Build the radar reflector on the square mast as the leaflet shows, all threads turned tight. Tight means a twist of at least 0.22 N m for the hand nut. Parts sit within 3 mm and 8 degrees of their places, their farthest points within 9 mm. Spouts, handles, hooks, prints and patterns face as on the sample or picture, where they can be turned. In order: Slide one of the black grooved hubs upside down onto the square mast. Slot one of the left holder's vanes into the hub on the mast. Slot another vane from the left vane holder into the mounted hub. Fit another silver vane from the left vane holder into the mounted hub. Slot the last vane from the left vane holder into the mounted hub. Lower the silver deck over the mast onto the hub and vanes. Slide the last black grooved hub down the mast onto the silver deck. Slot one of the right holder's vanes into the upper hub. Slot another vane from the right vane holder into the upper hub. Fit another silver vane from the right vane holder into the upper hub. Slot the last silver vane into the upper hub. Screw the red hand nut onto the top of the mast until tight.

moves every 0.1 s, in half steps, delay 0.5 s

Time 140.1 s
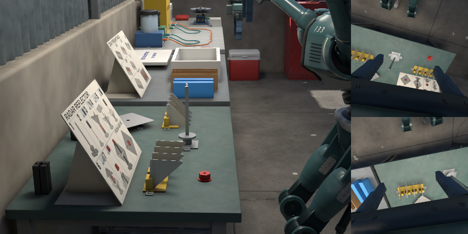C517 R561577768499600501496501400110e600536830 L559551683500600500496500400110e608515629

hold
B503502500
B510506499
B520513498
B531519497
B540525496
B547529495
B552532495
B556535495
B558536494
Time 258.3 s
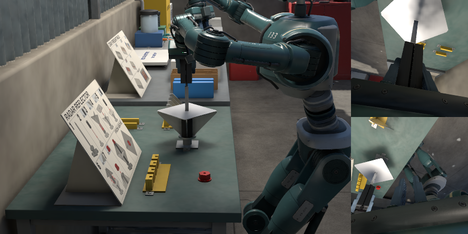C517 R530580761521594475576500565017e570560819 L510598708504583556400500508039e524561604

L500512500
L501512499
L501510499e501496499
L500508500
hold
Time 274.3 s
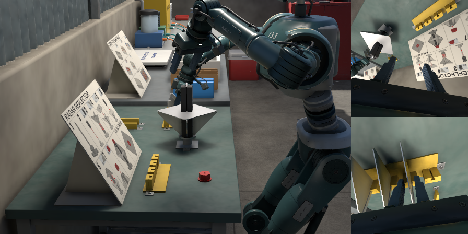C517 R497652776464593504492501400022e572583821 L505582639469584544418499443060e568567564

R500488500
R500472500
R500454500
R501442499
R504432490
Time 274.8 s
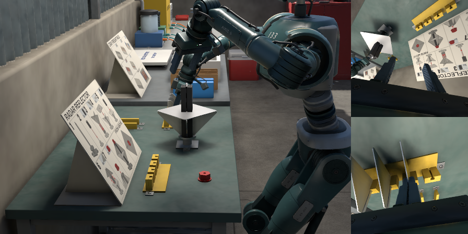C517 R497652776464593504492501400001e572583821 L505582639469584544418499443060e568567564

R511426475e494470500
R518424453
R527424436
R533430425
R534434418
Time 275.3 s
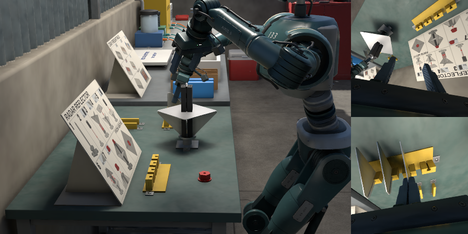C517 R498640775464593504492501400001e573579822 L505582639469584544418499443060e568567564

R535436414
R537440412
R538442411500500497500
R535444411
R535446411
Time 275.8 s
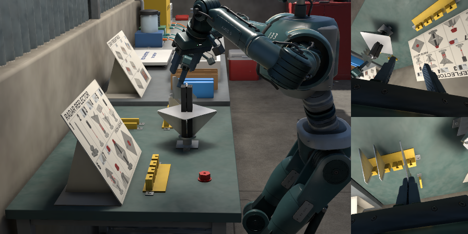C517 R505621759464593504492501400001e566572819 L505582639469584544418499443060e568567564

R535448408e439450428
R534450407e444446421
R530452408
R524458414
R517468421500500500500
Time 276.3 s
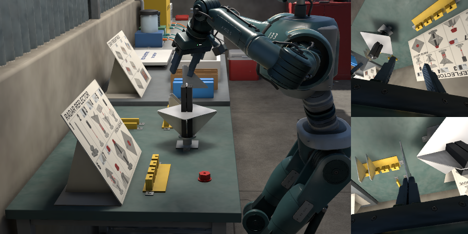C517 R514606736465593504492501400001e550563806 L505582639469584544418499443060e568567564

R503484435
R492498452
R486508475
R487512490
R492508497
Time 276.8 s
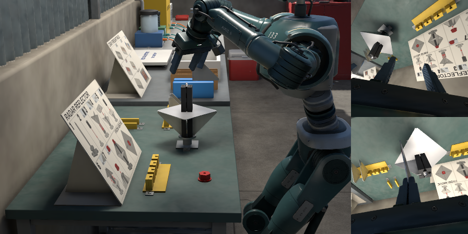C517 R521594712465593504492501400001e538551785 L505582639469584544418499443060e568567564

hold
hold
hold
R499502501
R496504499
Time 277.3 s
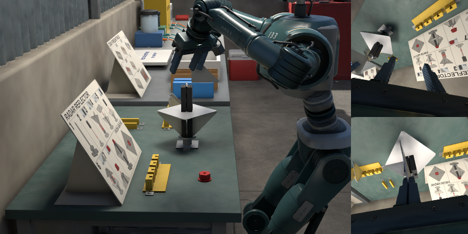C517 R519595706465593504492501400001e535551778 L505582639469584544418499443060e568567564

R493508499
R493510499500502500500
R497512500
R500512500
R500512500
R500512500
